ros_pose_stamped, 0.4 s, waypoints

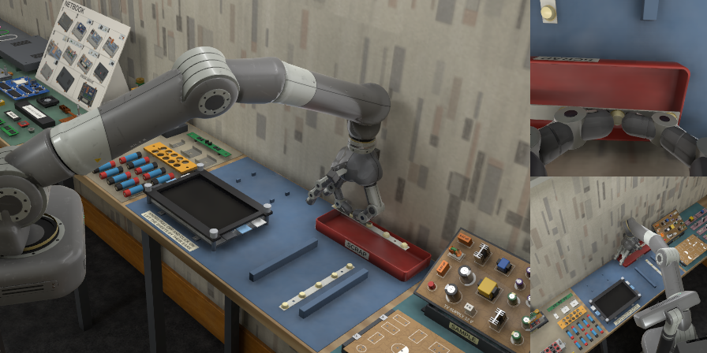R 766 97 64, -1 0 -100, -46 89 1, 6, tips 0 -17 158, 30 105 171, 0 13 160, -30 108 170. Base. Camera 222 -1080 899, 23 83 -50, 97 -25 3
pose: {position: {x: 0.7660, y: 0.0970, z: 0.0636}, orientation: {x: 0.238, y: -0.971, z: -0.002, w: 0.002}}
gripper: {position: 0.0065}
thumb: {thumb_x: 0.0000, thumb_y: -0.0168, thumb_z: 0.1580}
index: {index_x: 0.0303, index_y: 0.1053, index_z: 0.1706}
middle: {middle_x: 0.0000, middle_y: 0.0130, middle_z: 0.1600}
ring: {ring_x: -0.0303, ring_y: 0.1081, ring_z: 0.1701}
base: {forward: 0.0000, left: 0.0000, turn_left: 0.000}

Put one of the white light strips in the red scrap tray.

pose: {position: {x: 0.7662, y: 0.0970, z: 0.0535}, orientation: {x: 0.243, y: -0.970, z: -0.002, w: 0.000}}
gripper: {position: 0.0000}
thumb: {thumb_x: 0.0000, thumb_y: -0.0141, thumb_z: 0.1567}
index: {index_x: 0.0303, index_y: 0.1050, index_z: 0.1708}
middle: {middle_x: 0.0000, middle_y: 0.0096, middle_z: 0.1583}
ring: {ring_x: -0.0303, ring_y: 0.1137, ring_z: 0.1653}
base: {forward: -0.0002, left: 0.0000, turn_left: 0.000}
